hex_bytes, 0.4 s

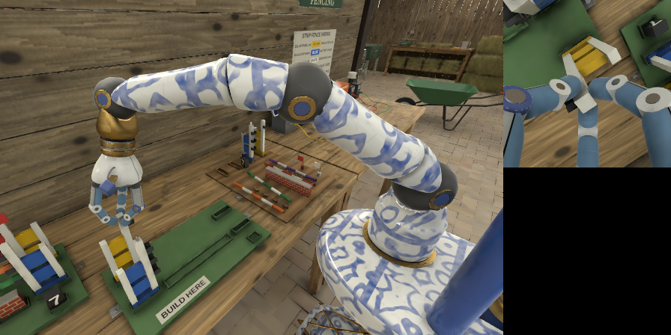R -286 364 382, -17 96 -21, -96 -12 25, 10, tips 0 -14 147, 9 5 146, -12 8 146. Base. Camera 1407, 0 53 85, 100 0 0

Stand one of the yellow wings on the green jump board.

7EF7FB84A800800800FFF800800800800800800800800800800800800
